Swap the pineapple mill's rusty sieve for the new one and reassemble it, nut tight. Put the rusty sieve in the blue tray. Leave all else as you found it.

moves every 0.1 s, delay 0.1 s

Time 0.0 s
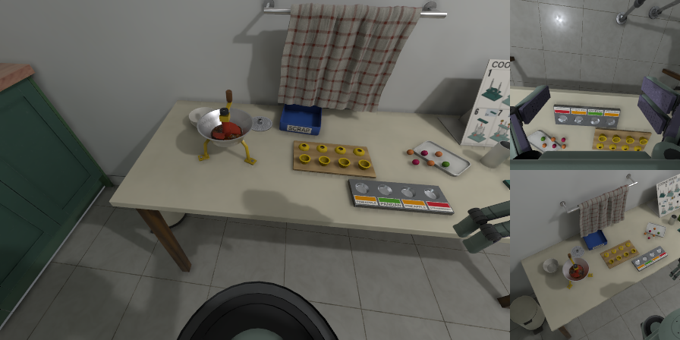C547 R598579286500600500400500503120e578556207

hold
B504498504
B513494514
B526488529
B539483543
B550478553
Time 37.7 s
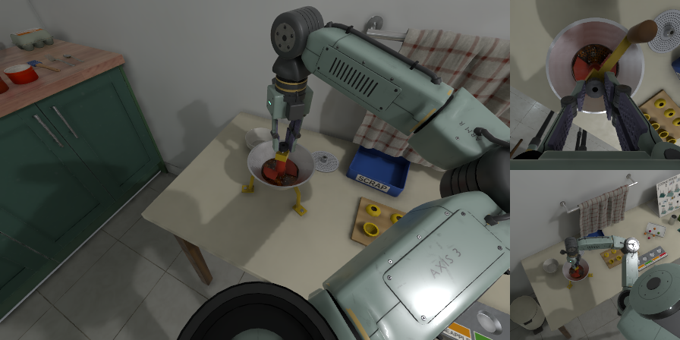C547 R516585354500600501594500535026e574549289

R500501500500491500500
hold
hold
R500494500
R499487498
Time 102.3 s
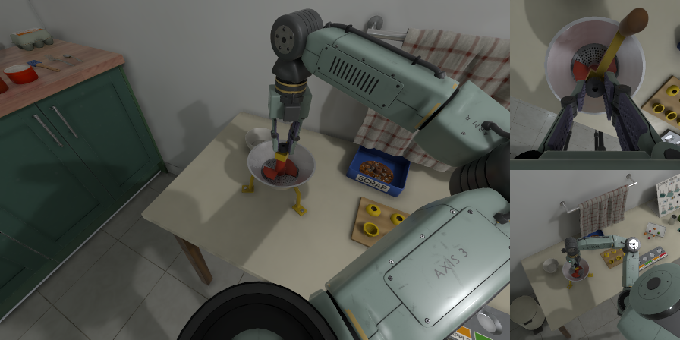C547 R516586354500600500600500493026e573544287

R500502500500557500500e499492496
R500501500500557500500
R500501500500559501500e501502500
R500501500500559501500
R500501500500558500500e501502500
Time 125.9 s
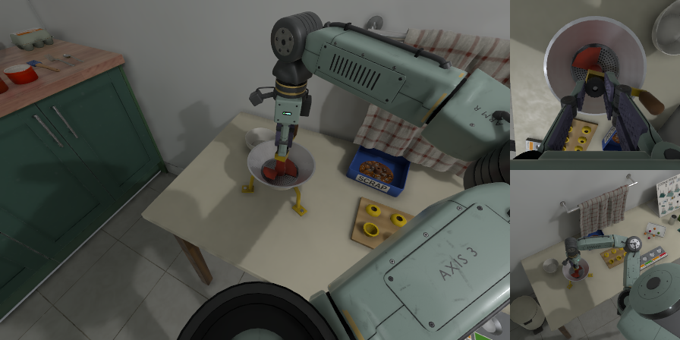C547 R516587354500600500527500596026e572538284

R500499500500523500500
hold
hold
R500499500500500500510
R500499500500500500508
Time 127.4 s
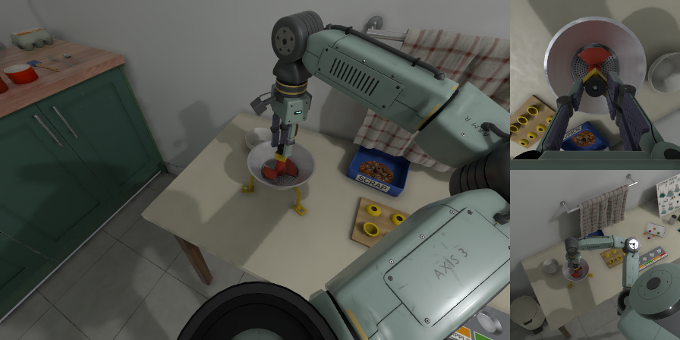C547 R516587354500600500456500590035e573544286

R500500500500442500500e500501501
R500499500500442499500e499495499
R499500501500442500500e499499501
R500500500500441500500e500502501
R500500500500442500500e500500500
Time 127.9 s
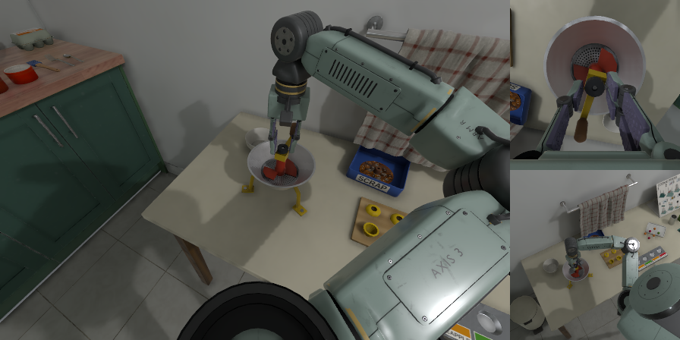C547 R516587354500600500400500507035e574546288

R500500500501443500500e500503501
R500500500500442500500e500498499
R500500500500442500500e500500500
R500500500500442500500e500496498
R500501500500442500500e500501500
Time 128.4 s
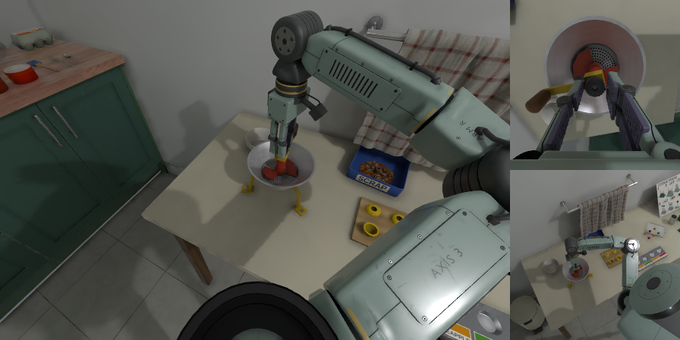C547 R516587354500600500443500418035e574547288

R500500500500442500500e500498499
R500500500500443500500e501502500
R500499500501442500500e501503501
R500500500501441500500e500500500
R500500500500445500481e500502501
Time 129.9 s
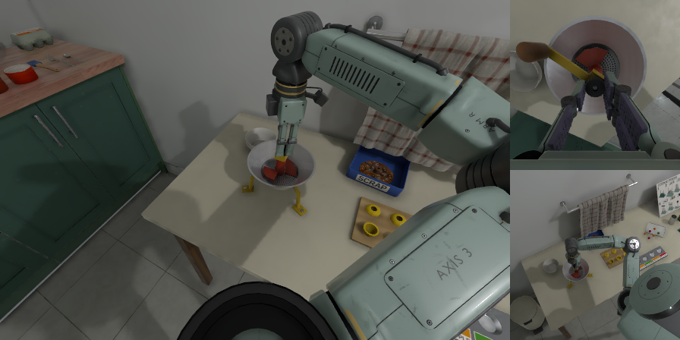C547 R516587354500600500504500400026e573541285

R500501500500557500500
R500501500500556500500e501502501
R500501500500557500500
R500501500500556500500e501503501
R500501500500556500500
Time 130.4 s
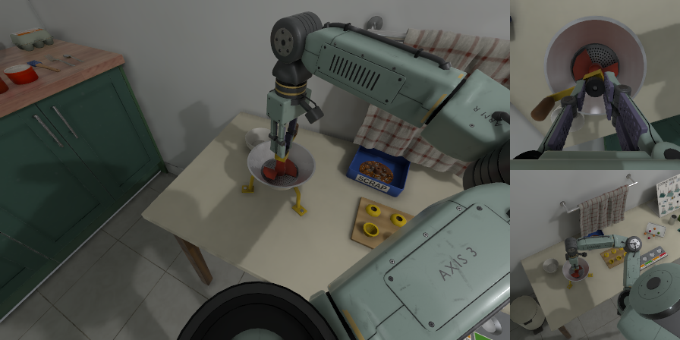C547 R516587354500600500417500444026e572538284

R500500500500556501500e501504501
R500500500500556500500
R499500500500558500500e501503501
R499500500500557500500
R499500500500556500500e501503501
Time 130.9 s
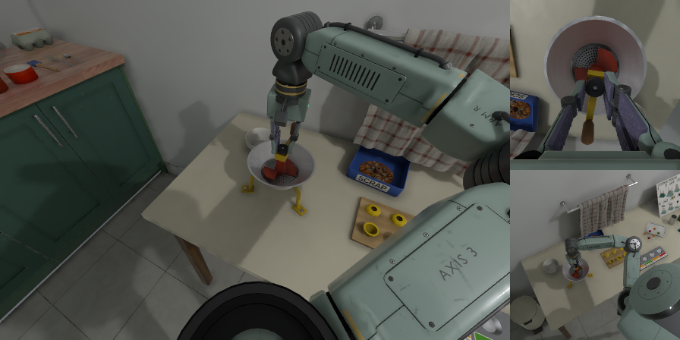C547 R516587354500600500409500541026e572538284

R500500500500557500500
R500500500500556501500e502505501
R500500500501550500500
R499500500500543500500e499498500
R499500500500532500500e500501500
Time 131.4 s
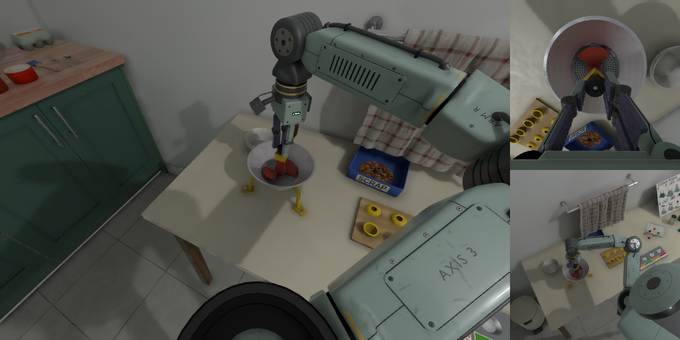C547 R516587354500600500479500598026e572538284

R500500500500524500500e502508503
R500500501500517500500
R500500501501512500500
R500500501501507500500
hold
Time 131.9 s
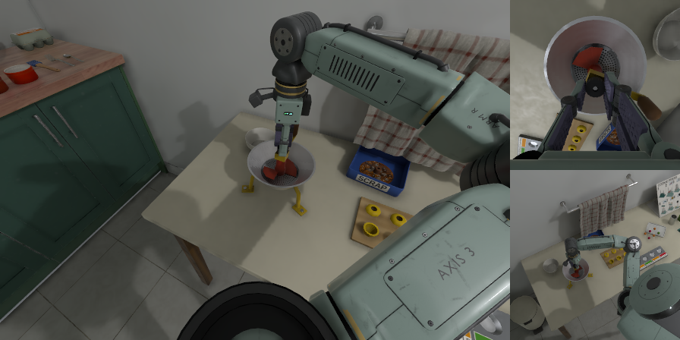C547 R516587354500600500511500599026e572539285

hold
R500500501500502500510
hold
hold
hold
hold
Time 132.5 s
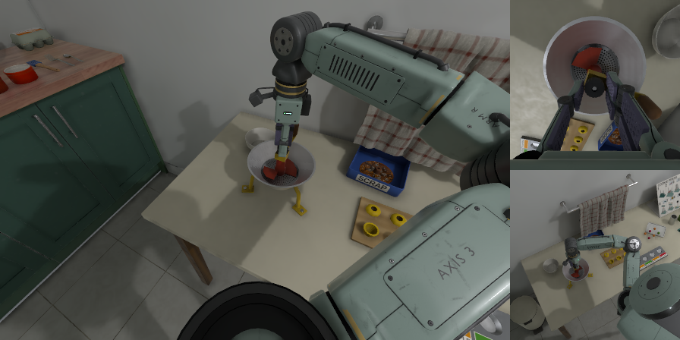C547 R516587354500600500513500599036e572539285

hold
R500494499500500500524
R500484499
R500472500
R500462500
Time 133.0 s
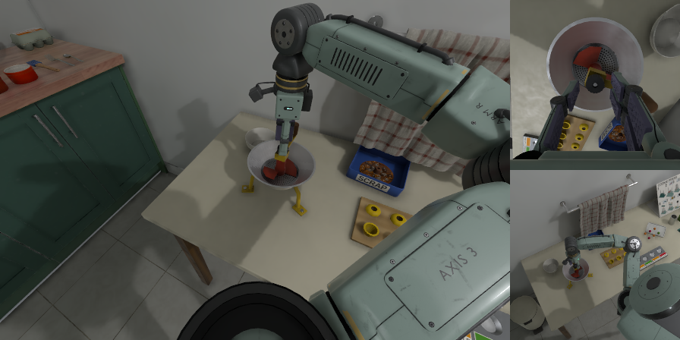C547 R516583354500600500513500599051e572538284

R500462500
R500471500
R500483500
hold
hold
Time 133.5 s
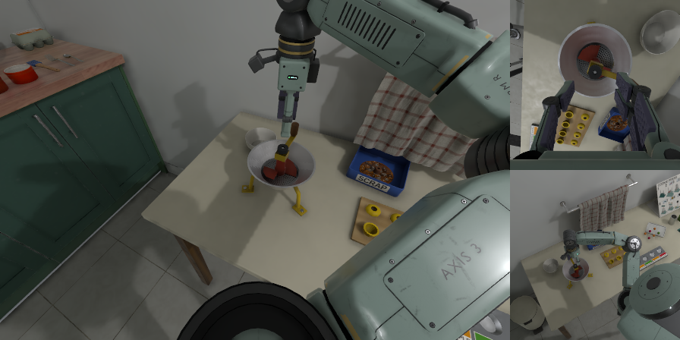C547 R516568354500600500513500599060e569532285

hold
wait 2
R500501501
hold
R500501500
hold
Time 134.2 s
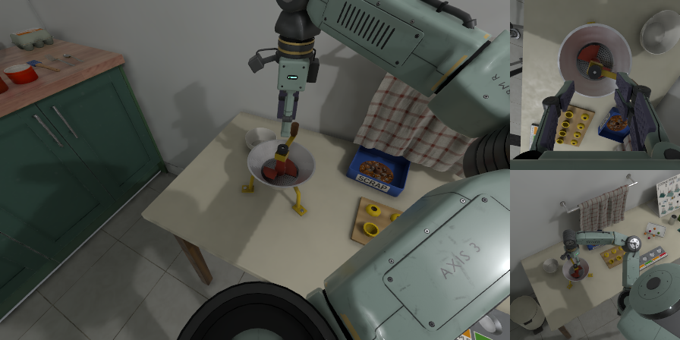C547 R516569354500600500513500599060e568532285

hold
hold
hold
hold
hold
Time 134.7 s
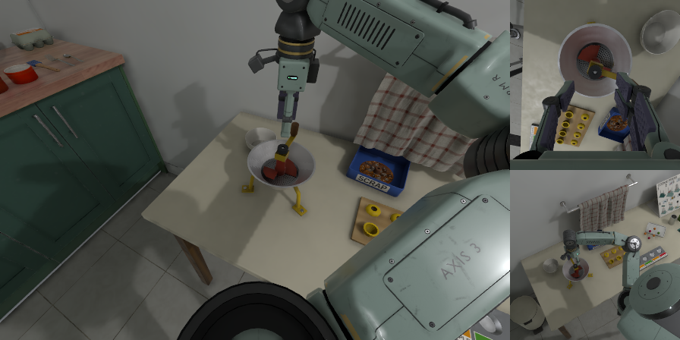C547 R516569354500600500513500599060e568532285

hold
hold
hold
hold
hold
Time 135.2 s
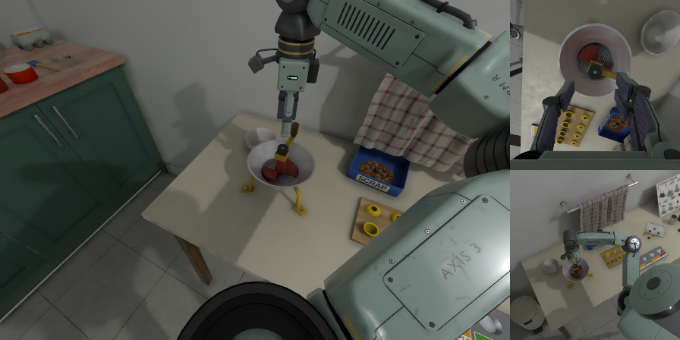C547 R516569354500600500513500599060e568532285

done
